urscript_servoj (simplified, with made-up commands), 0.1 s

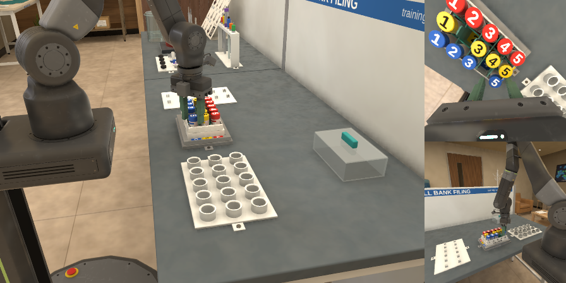R joints -25 42 116 2 22 -23, 393 86 82, 0 2 -100, 71 -70 -1, 45. Torso joints 525. Base. Camera 288 -889 502, 14 88 -46, 98 -18 -3
servoj([-0.4325, 0.7299, 2.0255, 0.0417, 0.3816, -0.4000])
rq_move(150)
set_torso([0.525])
set_base([0.000, 0.000, 0.0000])

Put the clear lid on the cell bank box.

servoj([-0.4302, 0.7170, 2.0260, 0.0412, 0.3938, -0.4021])
